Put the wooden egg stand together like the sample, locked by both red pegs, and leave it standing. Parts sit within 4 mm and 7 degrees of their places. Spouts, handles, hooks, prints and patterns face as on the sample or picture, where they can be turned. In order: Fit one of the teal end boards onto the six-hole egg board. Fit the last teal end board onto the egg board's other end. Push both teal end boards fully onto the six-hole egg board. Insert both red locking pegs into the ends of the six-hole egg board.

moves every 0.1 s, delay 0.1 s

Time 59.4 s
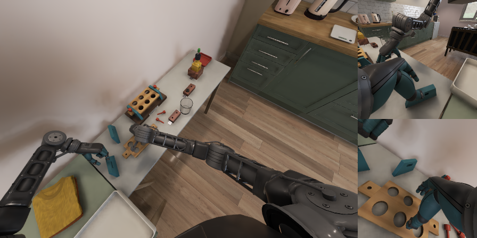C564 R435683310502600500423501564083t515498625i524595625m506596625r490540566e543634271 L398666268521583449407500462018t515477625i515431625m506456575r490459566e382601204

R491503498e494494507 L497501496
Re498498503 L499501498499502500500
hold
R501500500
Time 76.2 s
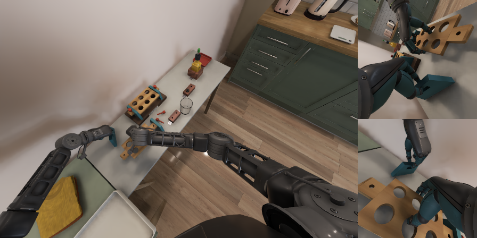C565 R431681301501600501422500562065t516506625i524586626m506586625r490543556e540627276 L390676304480592533415500448004t515468624i520442626m507456564r490458556e379604193

L509495450500489500500
L512496447500489500500
L517499450499488500500
L523501456499488500500t506480493
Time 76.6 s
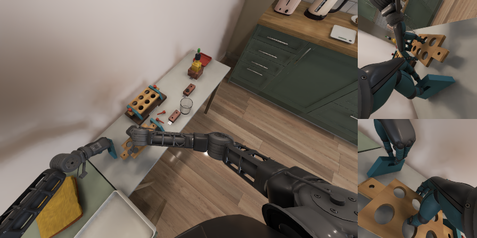C565 R431681300501600501422500562065t515506625i524586626m506586625r490543556e540627276 L394673283475592529423500436004t516468624i521442626m507456563r490457556e374594173

L529503465500489500500
L531505475500491500500
L527506485500494500500
L520505494500496500500
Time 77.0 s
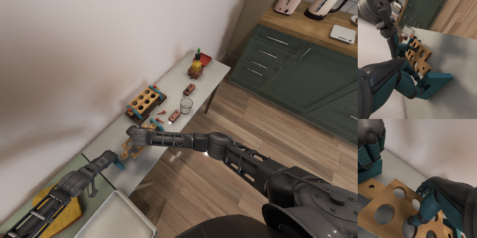C565 R431681300501600501422500562065t515506625i524586626m506586625r490543556e540627276 L405675267471592525434499425005t519468624i521442626m507456563r490457556e374590163

L512503498
hold
hold
hold
